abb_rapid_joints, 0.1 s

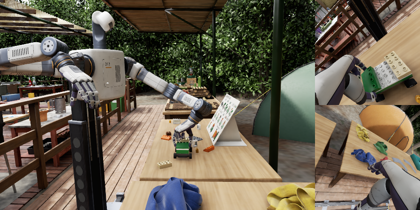R joints 83 115 -72 131 -92 61 -160, 360 -450 356, 0 0 -100, 100 0 0, 96, tips 15 -12 123, 21 106 124, 4 106 125, -13 107 122, -28 104 102. L joints 58 12 -69 56 90 -100 -117, 509 59 73, 0 0 -100, 93 37 0, 41, tips 11 -9 124, 13 -84 124, 6 -45 62, -10 -43 56, -22 -42 51. Torso joints 730. Base. Camera 985 -1054 468, -48 87 -15, 88 48 -4
T_ROB_R: MoveAbsJ [82.7,115.0,-72.2,131.3,-92.1,61.1,-160.2], vmax, fine, tool0;
T_ROB_R: g_MoveTo 96.0;
T_ROB_R: Set_thumb [15.0,-12.0,123.1];
T_ROB_R: Set_index [21.1,105.7,124.2];
T_ROB_R: Set_middle [4.0,106.3,125.3];
T_ROB_R: Set_ring [-12.5,106.7,121.6];
T_ROB_R: Set_little [-28.1,104.4,102.2];
T_ROB_L: MoveAbsJ [58.3,11.9,-69.5,55.8,90.1,-100.2,-117.0], vmax, fine, tool0;
T_ROB_L: g_MoveTo 40.8;
T_ROB_L: Set_thumb [11.4,-9.0,124.0];
T_ROB_L: Set_index [13.1,-84.4,124.2];
T_ROB_L: Set_middle [6.3,-45.1,62.5];
T_ROB_L: Set_ring [-10.2,-42.8,55.8];
T_ROB_L: Set_little [-22.0,-41.9,51.1];
Set_torso [730.1];
Set_base [0.0,0.0,0.0];

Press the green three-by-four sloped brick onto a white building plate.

T_ROB_R: MoveAbsJ [82.8,115.1,-72.3,131.4,-92.1,61.1,-160.3], vmax, fine, tool0;
T_ROB_L: MoveAbsJ [58.7,12.6,-68.9,57.9,90.6,-101.2,-115.3], vmax, fine, tool0;
T_ROB_L: g_MoveTo 50.1;
T_ROB_L: Set_thumb [12.4,1.0,123.0];
T_ROB_L: Set_index [13.1,-93.5,124.2];
T_ROB_L: Set_middle [6.3,-44.1,65.5];
T_ROB_L: Set_ring [-10.2,-41.8,57.8];
T_ROB_L: Set_little [-22.0,-40.9,52.1];
Set_base [0.0,0.1,0.0];
